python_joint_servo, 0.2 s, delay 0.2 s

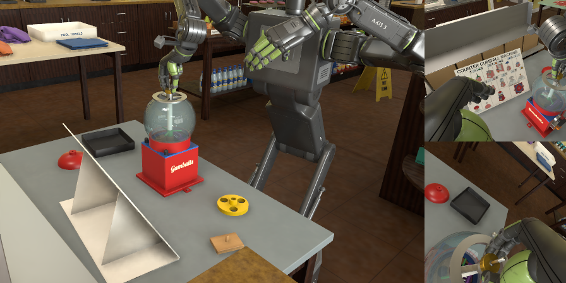R joints 132 16 -138 99 119 -93 162, 435 -200 338, 0 1 -100, -27 -96 -1, 20, tips 16 28 124, 25 63 126, 5 62 125, -10 43 56, -22 42 51. L joints 100 60 -69 113 109 -69 43, 416 129 489, -22 -46 -86, -90 43 0, 96, tips 15 12 123, 21 -106 124, 4 -106 125, -13 -107 122, -28 -104 102. Torso joints 425. Base. Camera 1319 616 722, -73 -53 -43, -60 80 5
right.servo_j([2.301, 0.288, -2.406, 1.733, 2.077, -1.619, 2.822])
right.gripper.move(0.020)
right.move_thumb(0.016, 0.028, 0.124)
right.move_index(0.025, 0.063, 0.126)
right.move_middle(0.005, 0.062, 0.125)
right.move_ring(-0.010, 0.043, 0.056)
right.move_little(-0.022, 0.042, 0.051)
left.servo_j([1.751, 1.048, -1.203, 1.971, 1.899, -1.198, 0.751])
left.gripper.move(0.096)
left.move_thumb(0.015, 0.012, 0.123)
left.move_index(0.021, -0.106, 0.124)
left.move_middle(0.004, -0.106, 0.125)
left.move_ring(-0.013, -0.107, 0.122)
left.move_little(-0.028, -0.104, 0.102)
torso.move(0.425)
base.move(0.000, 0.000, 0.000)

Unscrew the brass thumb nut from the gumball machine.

right.servo_j([2.277, 0.571, -2.212, 2.115, 1.506, -1.534, 2.320])
right.gripper.move(0.005)
right.move_thumb(0.019, 0.063, 0.109)
right.move_index(0.021, 0.045, 0.119)
right.move_middle(0.005, 0.047, 0.118)
right.move_ring(-0.011, 0.043, 0.055)
right.move_little(-0.021, 0.042, 0.051)
left.servo_j([1.750, 1.048, -1.204, 1.974, 1.897, -1.196, 0.752])
